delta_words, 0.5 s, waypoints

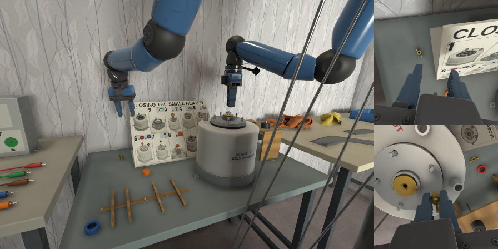R 189 108 729, 1 100 0, -1 0 100, 14. L -263 166 753, 2 95 30, 100 -5 8, 42. Base. Camera 394, 1 27 96, 100 -2 0

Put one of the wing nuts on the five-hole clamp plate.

R left 39 down 17 near 2 tipaway 0 close 7 L left 43 down 7 away 8 tipaway 3 ccw 3 tipright 1 B500500500
